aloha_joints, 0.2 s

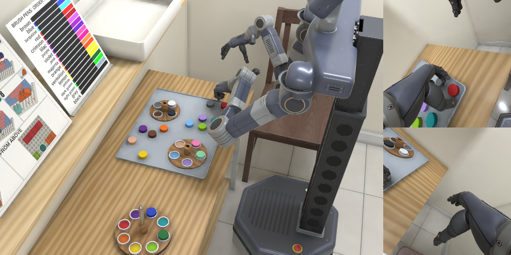R joints 6 12 33 119 16 -100 -33, 402 -342 118, 0 0 -100, 100 0 0, 96, tips 15 -12 123, 21 106 124, 4 106 125, -13 107 122, -28 104 102. L joints 6 49 -91 96 17 -75 62, 385 -115 44, 0 0 -100, -86 50 0, 52, tips 15 -14 124, 24 -80 125, 7 -80 125, -10 -40 66, -22 -39 59. Torso joints 557. Base. Camera 63 1384 1357, 22 -68 -70, -95 -31 0
[0.111, 0.852, -1.581, 1.683, 0.293, -1.308, 1.082, 0.54, 0.015, -0.014, 0.124, 0.024, -0.080, 0.125, 0.007, -0.080, 0.125, -0.010, -0.040, 0.066, -0.022, -0.039, 0.059, 0.099, 0.218, 0.574, 2.079, 0.284, -1.740, -0.570, 1.00, 0.015, -0.012, 0.123, 0.021, 0.106, 0.124, 0.004, 0.106, 0.125, -0.013, 0.107, 0.122, -0.028, 0.104, 0.102, 0.557, 0.000, 0.000, 0.000]

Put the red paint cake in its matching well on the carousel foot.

[0.114, 0.831, -1.596, 1.655, 0.271, -1.276, 1.083, 0.32, 0.015, -0.026, 0.124, 0.024, -0.068, 0.125, 0.007, -0.068, 0.125, -0.010, -0.040, 0.066, -0.021, -0.039, 0.060, 0.099, 0.218, 0.574, 2.079, 0.284, -1.740, -0.570, 1.00, 0.015, -0.012, 0.123, 0.021, 0.106, 0.124, 0.004, 0.106, 0.125, -0.013, 0.107, 0.122, -0.028, 0.104, 0.102, 0.557, 0.000, 0.000, 0.000]
